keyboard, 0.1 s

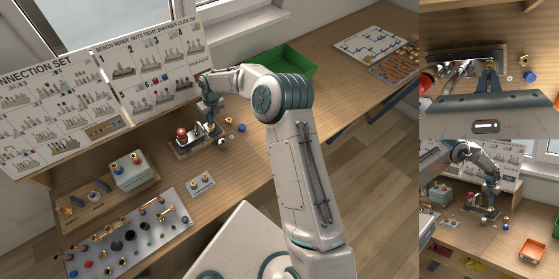R 4 694 542, -1 100 0, 84 0 55, 7. Base. Head 41 58. Camera 797, 0 85 53, 100 0 0

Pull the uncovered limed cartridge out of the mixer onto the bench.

> d1 r14 s1 x7
